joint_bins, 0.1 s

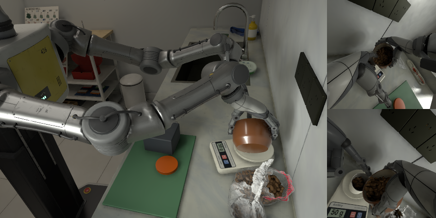R joints 76 22 -48 52 -139 73 -139, 829 -32 162, 0 -3 -100, 100 -3 0, 104, tips 9 -8 132, 26 121 129, 7 119 133, -10 118 130. L joints 59 24 -17 64 85 -85 34, 748 60 196, -55 -68 -48, -83 42 36, 85, tips 9 10 133, 28 -143 117, 5 -40 74, -10 -38 68. Torso joints 763. Base. Camera 703 -651 686, -20 80 -57, 98 17 -10

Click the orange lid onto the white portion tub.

124 132 131 134 132 127 133 238 128 128 128 128 128 128 128 128 128 128 128 128 117 135 125 154 118 130 145 210 128 128 128 128 128 128 128 128 128 128 128 128 128 128 128 128
